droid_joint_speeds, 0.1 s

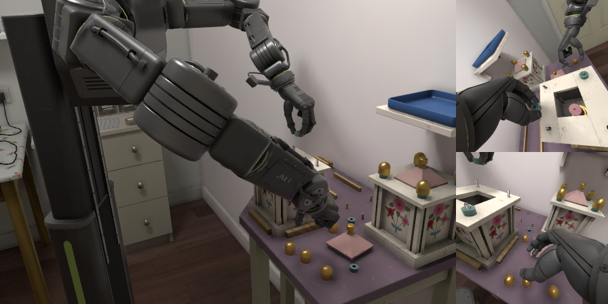R joints 72 52 -115 98 100 -12 9, 449 -139 94, -29 40 -87, 87 49 -6, 33, tips 12 17 105, 20 62 105, 5 62 105, -8 34 56, -17 33 50. L joints 90 44 -113 124 42 -49 64, 448 72 221, 0 1 -100, -81 59 1, 11, tips 13 -28 104, 20 -52 106, 5 -52 105, -8 -36 47, -18 -35 43. Torso joints 850. Base. Camera 352 -877 555, -8 92 -37, 100 6 -6

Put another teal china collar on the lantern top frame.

[0.01, 0.00, -0.01, 0.01, -0.02, 0.01, 0.02, 0.59, 0.000, 0.000, 0.000, 0.000, 0.000, 0.000, 0.000, 0.000, 0.000, 0.000, 0.000, 0.000, 0.000, 0.000, 0.000, -0.17, -0.54, 0.07, -0.58, 0.02, -0.01, 0.11, 1.00, 0.009, -0.013, -0.010, 0.000, 0.000, 0.000, 0.000, 0.000, 0.000, 0.000, 0.000, 0.000, 0.000, 0.000, 0.000, 0.000, 0.000, 0.000, 0.00]
